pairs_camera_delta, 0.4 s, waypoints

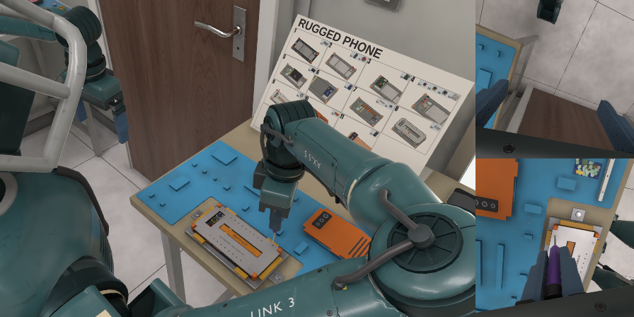R 69 105 696, -3 74 68, -31 64 -71, 14. L -279 -67 815, -4 73 68, -84 -39 37, 110. Base. Camera 1495, 3 -73 -68

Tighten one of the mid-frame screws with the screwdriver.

R: position x=+0 y=-6 z=-6 rotation rx=+0.0 ry=+7.0 rz=+6.9 grip=-14 | L: position x=+0 y=+0 z=+0 | base forward=+0 left=+0 turn_left=+0.0
